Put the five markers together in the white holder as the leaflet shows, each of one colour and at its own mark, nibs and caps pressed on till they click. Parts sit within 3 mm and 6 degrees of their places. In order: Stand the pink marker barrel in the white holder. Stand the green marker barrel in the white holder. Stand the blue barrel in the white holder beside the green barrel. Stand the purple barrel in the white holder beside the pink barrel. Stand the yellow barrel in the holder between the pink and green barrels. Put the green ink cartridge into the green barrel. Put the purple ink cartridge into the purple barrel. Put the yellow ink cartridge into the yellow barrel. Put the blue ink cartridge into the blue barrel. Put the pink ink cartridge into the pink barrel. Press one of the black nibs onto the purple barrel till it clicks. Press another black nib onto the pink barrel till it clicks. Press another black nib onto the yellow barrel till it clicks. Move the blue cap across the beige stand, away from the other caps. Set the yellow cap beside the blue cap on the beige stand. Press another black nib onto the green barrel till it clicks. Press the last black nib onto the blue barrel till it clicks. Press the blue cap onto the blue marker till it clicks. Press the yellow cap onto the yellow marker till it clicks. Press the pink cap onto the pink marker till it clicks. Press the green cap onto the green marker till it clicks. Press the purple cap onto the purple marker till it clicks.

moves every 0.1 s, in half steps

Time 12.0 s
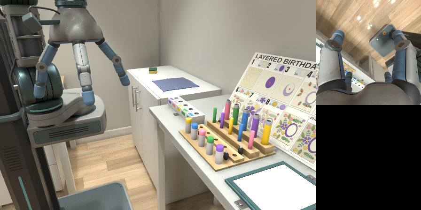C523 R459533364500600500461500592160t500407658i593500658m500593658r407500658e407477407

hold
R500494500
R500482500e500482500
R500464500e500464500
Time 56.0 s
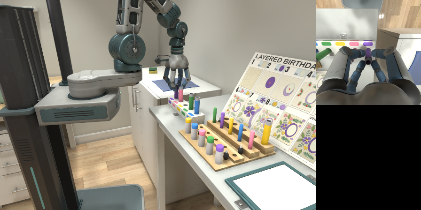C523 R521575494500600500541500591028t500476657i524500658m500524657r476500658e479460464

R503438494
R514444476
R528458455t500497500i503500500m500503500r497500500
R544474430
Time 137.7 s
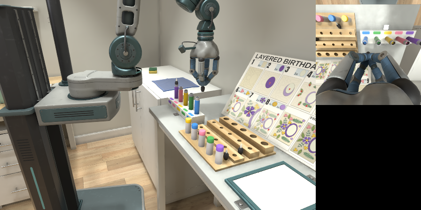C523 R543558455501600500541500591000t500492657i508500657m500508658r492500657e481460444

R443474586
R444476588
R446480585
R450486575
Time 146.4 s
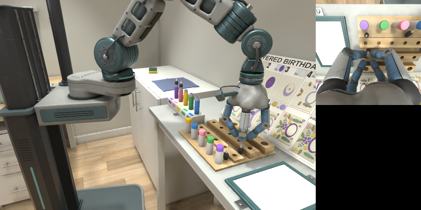C523 R563580388500600500541500591020t500481657i519500657m500519657r480500657e507476410

R500500500
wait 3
R500510500
R500524500t500504500i495500500m500495500r504500500
R500532500
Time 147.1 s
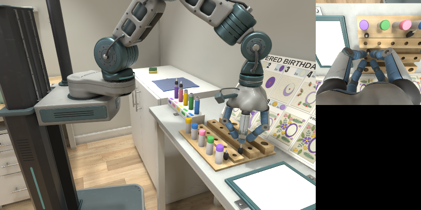C523 R563583388501600500541500591018t500481657i519500657m500519658r481500657e508476410

R500534500m500495500
R500528500t500504500i495500500m500495500r504500500
R500520500i495500500m500495500r504500500
R500512500t500504500i495500500m500495500r504500500
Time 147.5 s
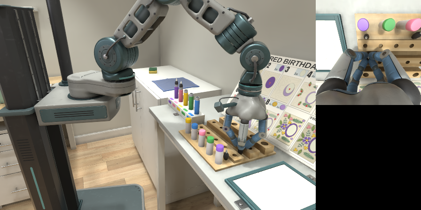C523 R563589388500600500541500591007t500486657i513500658m500512658r486500657e510479409

Rt500504501i495500500m500494500r504500501
Rt500504500i494500499m500494499r505500500
Rt500505500m500497499r506500500
Rt500502499i498500499m500496498r502500499
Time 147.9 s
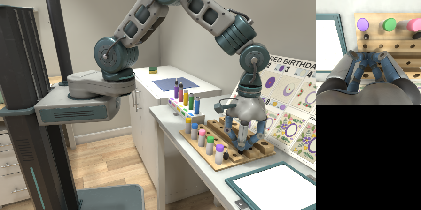C523 R563589388501600500541500591002t500489658i510500658m500510659r489500659e511479409

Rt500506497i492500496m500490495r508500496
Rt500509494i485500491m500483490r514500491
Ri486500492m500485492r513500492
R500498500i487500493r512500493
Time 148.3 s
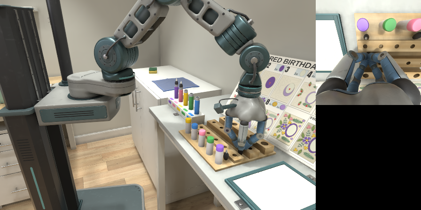C523 R563589388500600500541500591000t500490657i508500658m500509658r490500658e511479409

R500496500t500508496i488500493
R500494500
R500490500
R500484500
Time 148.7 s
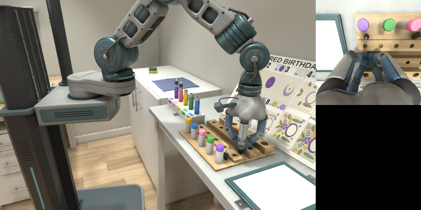C523 R563588388500600500541500591000t500490657i508500658m500508658r490500657e510479409

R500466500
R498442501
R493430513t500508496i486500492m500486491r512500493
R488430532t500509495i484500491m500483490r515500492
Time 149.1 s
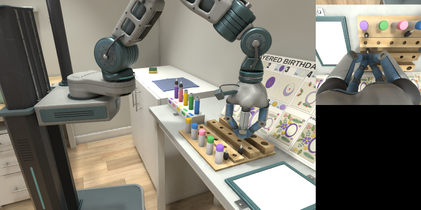C523 R563578389501600500541500591000t500491657i509500658m500509658r490500657e505474411

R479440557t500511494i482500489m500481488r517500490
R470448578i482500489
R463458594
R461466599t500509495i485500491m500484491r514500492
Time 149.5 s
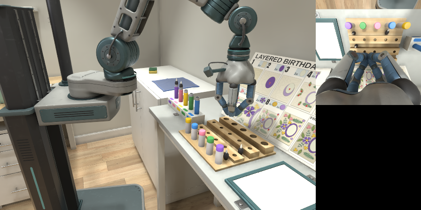C523 R557566404501600500541500591000t500490657i510500658m500509659r490500658e496466421

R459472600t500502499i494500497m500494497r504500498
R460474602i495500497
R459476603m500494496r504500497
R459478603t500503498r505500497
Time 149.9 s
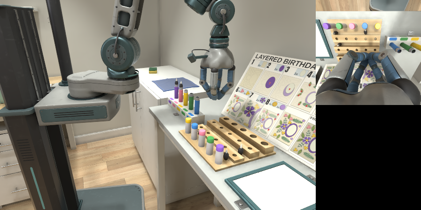C523 R548561425501600500541500591002t500489658i511500658m500510659r488500658e485461432

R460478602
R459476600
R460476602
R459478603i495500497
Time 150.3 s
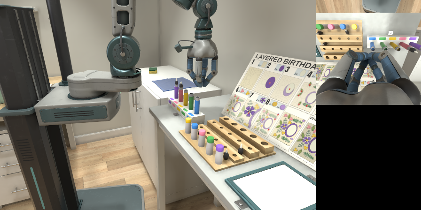C523 R540556446501600500541500591003t500489657i511500658m500510658r488500658e474459440

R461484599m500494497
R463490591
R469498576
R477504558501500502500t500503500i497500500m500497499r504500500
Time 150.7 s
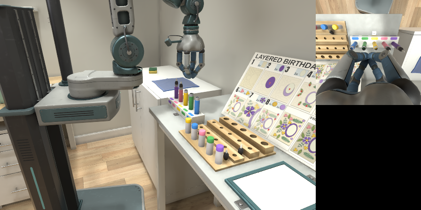C523 R532553465501600500541500591002t500489657i511500658m500510658r488500658e468459446

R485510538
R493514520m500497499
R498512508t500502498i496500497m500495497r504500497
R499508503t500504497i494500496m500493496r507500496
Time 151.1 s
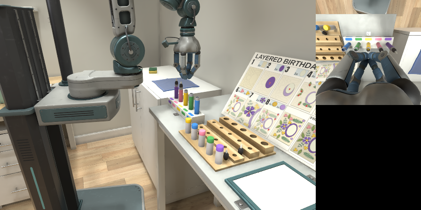C523 R530556471500600500542500591004t500489659i512500659m500511659r488500659e469459448

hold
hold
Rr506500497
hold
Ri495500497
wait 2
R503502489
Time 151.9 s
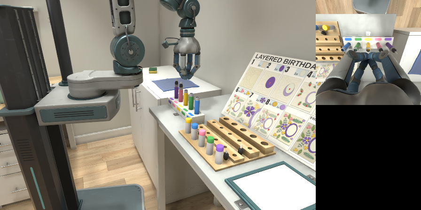C523 R530556471500600500541500591002t500489658i511500658m500511658r489500658e469459448

R509506475t500503498i495500497m500494497r505500497
R520510450t500500499i499500498m500499498r502500498
R528514430t500494500i506500499m500506499r495500499
R535518414t500490500i510500500m500511499r491500499
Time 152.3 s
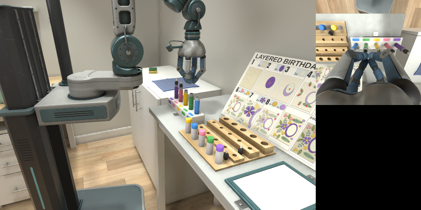C523 R534559459500600500541500591009t500486657i514500657m500513657r486500657e472459446

R537520406i510500500m500510500r491500500
R540520403i506500500r494500500
R540520403i502500500m500502500
R538520404
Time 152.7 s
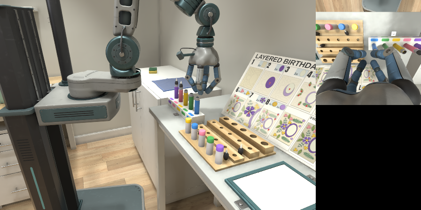C523 R543563439500600501541500591024t500479657i522500657m500521657r479500657e480460439

R538520404t500501500i499500500m500499500r501500500
R540520403
R538520404
R538520404m500499500
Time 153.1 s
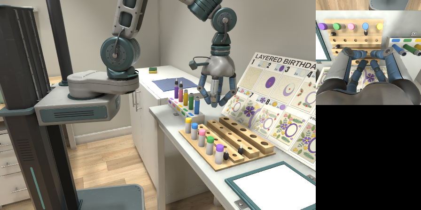C523 R551567419500600501541500591022t500480657i521500657m500521658r480500657e490462430

R538520404i499500500
R538522404t500501500m500499500
R537526406
R533528415
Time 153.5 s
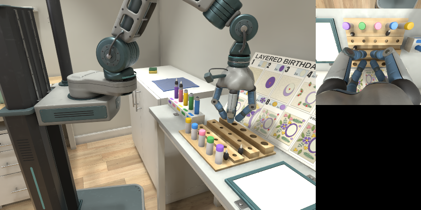C523 R559572399499600501541500591020t500481657i520500657m500520657r480500657e500468419

R528530427
R522528449
R516526466
R508520482
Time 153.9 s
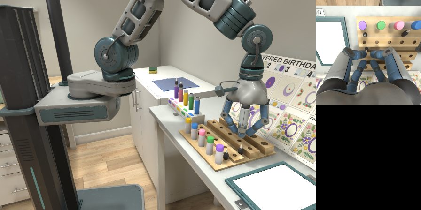C523 R563578389500600501541500591020t500481657i520500657m500520657r480500657e506474411

R504514491
R501508497
R500504500
hold
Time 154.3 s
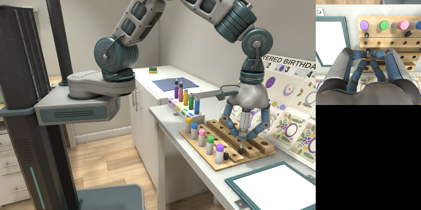C523 R563580388500600500541500591020t500481657i520500657m500520657r480500657e507476411

R500500500
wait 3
R499512498
R499526498t500505500i496500500m500495500r504500500
R499536498
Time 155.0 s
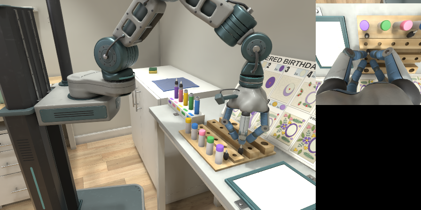C523 R563583388500600500541500591016t500483657i518500657m500518658r482500657e508477410

R499536498t500505500m500495500r505500500
R500530500t500505500i496500500m500495500r505500500
R500522500t500505500i496500500m500495500r505500500
R500512500t500505500i496500500m500495500r505500500
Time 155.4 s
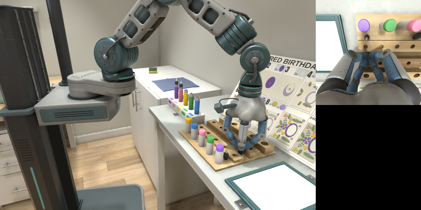C523 R563589387500600500541500591004t500489658i514500657m500512658r487500658e511479409

R500506500t500505500i496500500m500495500r505500500
Rt500502500i495500501m500499500r506500500
Rt500501499i495500500m500499499r507500499
Rt500500499i493500499r502500499
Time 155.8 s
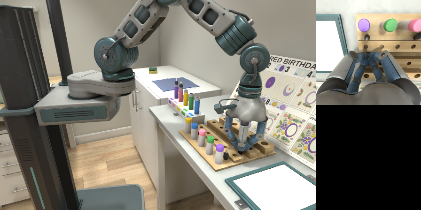C523 R563589387500600500541500591003t500490658i512500659m500512658r490500659e511479409

Rt500505498i495500497m500494497r505500497
Rt500509496i490500494m500487494r512500493
Rt500513493i485500490m500482490r518500489
R500498500i483500489m500481489r519500488
R500496500i484500490r518500489
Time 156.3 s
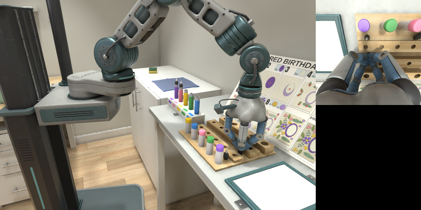C523 R563589387500600500541500591000t500492657i510500657m500510658r491500657e511479409

R500494500t500510495i487500492m500484491r515500491
R500490500t500508496i490500494m500487493r513500493
R500482500m500486493
R500476500
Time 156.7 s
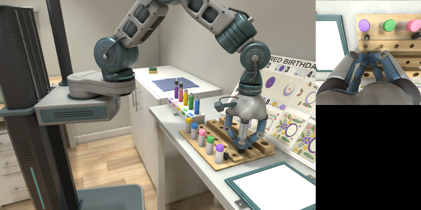C523 R563587387500600500541500591000t500492657i510500657m500510658r491500658e510478409

R500470500
R500476500
R500488500
hold
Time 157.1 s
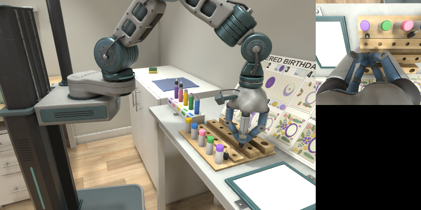C523 R563583387500600500541500591000t500492658i510500657m500510658r491500658e508477410

hold
R499488503
R496472509
R489456529
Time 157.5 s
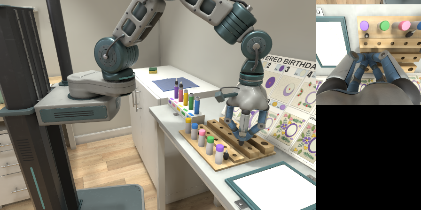C523 R563580388500600500541500591000t500492658i510500657m500510658r491500658e507475411

R479446553
R471446575
R465452590t500509495i488501494m499484491r515501492
R462462596t500510494i486501492m499482489r516501490
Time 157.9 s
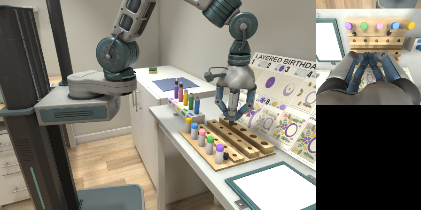C523 R557569402501600500541500591000t500492657i510500657m500510658r491500658e498467420

R461468599t500512493i485501491m499481488r518501489
R461472599t500511494i485501491m499481488r518501489
R461472599i485501491m499481489r517501490
R459472600i485501492m499481489r517501490
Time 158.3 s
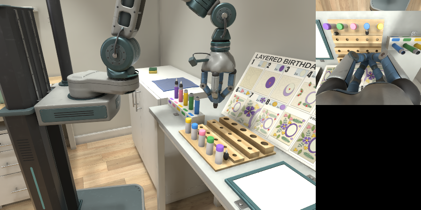C523 R549563423501600500541500591000t500492657i510500657m500510658r492500657e487461431

R459474600
R459474600
R460474602
R460474602
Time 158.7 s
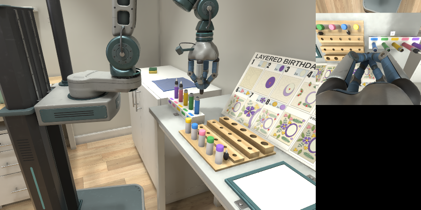C523 R540557444501600500542500591000t500492657i510500658m500510658r492500657e476459440

R461476599
R464482593
R466490583
R475500566
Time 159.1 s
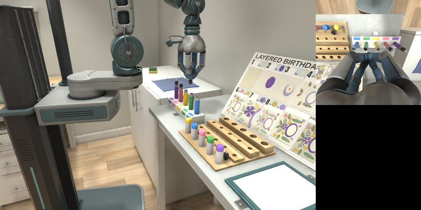C523 R533553464501600500542500591000t500492657i510500658m500510658r492500657e469459446

R482508546
R489512526t500508496i490501494m499486492r513501493
R493512513i490501494m499486492r513501493
R498510505i490501495m499486492r513501493
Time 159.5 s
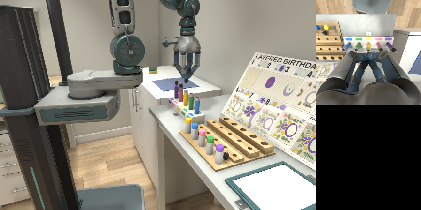C523 R530555471500600500542500591000t500492658i510500658m500510658r491500658e469459448

Ri490501495m499486492r513501493
R500502500i490501495m499486492r513501493
Ri490501495m499486492r513501493
Ri490501495m499486492r513501493
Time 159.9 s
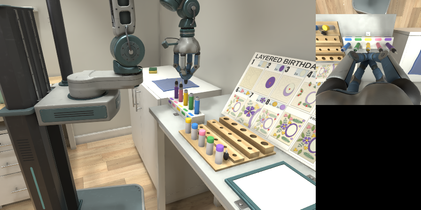C523 R530556471500600500541500591000t500492658i510500658m500510658r491500658e469459448

Ri490501495m499486492r513501493
Ri490501495m499485492r513501493
Ri490501494m499485492r513501492
Ri490501494m499486492r513501492
Ri490501495m499485492r513501493
Ri490501495m499485492r513501493
R500502500i490501495m499485492r513501493
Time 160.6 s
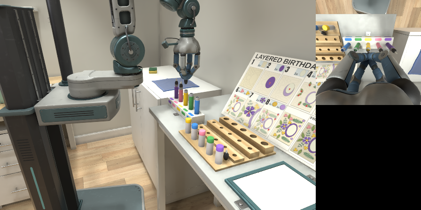C523 R530556471500600500541500591000t500492658i510500658m500510658r491500658e469459448

R502506499i490501495m499485492r513501493
R502510499i490501495m499485492r513501493
R502512499i490501495m499485492r513501493
R500512500i490501494m499485491r513501492
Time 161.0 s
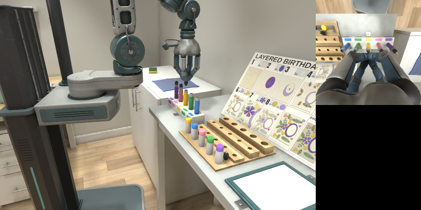C523 R530558471500600500541500591000t500492658i510500658m500510658r491500658e470459449

R502512499i490501494m499485491r513501492
R502512499i490501494m499485491r513501492
R502512499i490501495m499485492r513501493
R500510500i490501495m499485492r513501493
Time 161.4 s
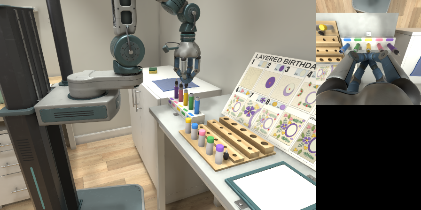C523 R530561471500600500541500591000t500491658i510500657m500510658r491500658e472459449

R500510500i490501495m499485492r513501493
R500512500i490501495m499485491r513501492
R500512500i490501495m499485491r513501492
R500512500i490501495m499485491r513501492
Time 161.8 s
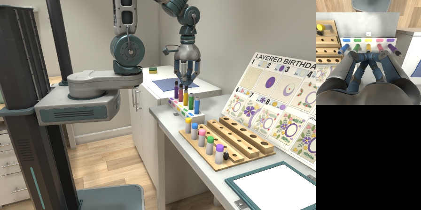C523 R530563471500600500541500591000t500491658i510500658m500510658r491500658e473459450

R500512500i490501495m499485492r513501493
R500512500i490501495m499485492r513501493
R500510500i490501495m499485492r513501493
R497512499i489501494m498484491r514501492
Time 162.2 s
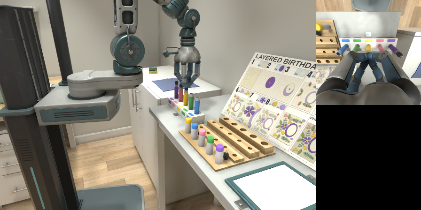C523 R530565471500600500541500591000t500491658i510500658m500510658r491500658e474459450

R499516498t499510495i487501493m498483490r515501491
R499520498t499511494i486501492m498481488r517501490
R500524500i485501492m498480488r518501490
R500500500t500512494i483500490m500482490
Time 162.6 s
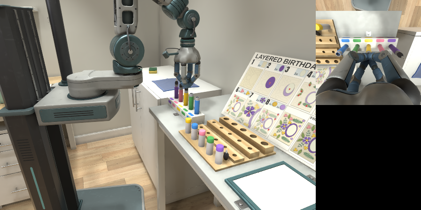C523 R531566471501600500541499591000t500492657i510500658m500510658r492500657e475459450

Rr517500490
hold
hold
hold
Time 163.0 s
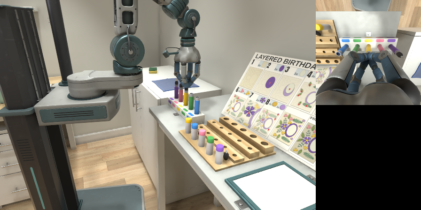C523 R530565471500600500541500591000t500492658i510500657m500510658r492500658e475459450

hold
R500500500
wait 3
R500500500
hold
Rt500511494i484500490
Rt500510494i485500490m500483490r516500490
Rt500508495i488500493m500486492r513500492
Rt500502498i497500498m500496497r503500497
Rt500497500i503500500m500503500r497500500
